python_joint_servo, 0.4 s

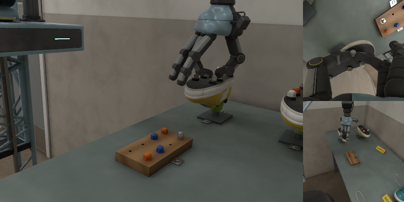R joints 10 43 51 112 -45 48 -163, 593 295 955, 0 0 -100, -65 -76 -1, 8, tips 0 -17 157, 30 101 173, 0 14 160, -30 100 174. Torso joints 526. Camera 819 -349 1083, -52 80 -30, 83 55 6
arm.servo_j([0.172, 0.743, 0.896, 1.948, -0.786, 0.840, -2.848])
arm.gripper.move(0.008)
arm.move_thumb(0.000, -0.017, 0.157)
arm.move_index(0.030, 0.101, 0.173)
arm.move_middle(0.000, 0.014, 0.160)
arm.move_ring(-0.030, 0.100, 0.174)
torso.move(0.526)

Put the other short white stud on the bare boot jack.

arm.servo_j([0.138, 0.724, 0.847, 1.943, -0.737, 0.818, -2.664])
arm.gripper.move(0.000)
arm.move_thumb(0.000, -0.013, 0.156)
arm.move_index(0.030, 0.098, 0.175)
arm.move_middle(0.000, 0.007, 0.157)
arm.move_ring(-0.030, 0.099, 0.175)
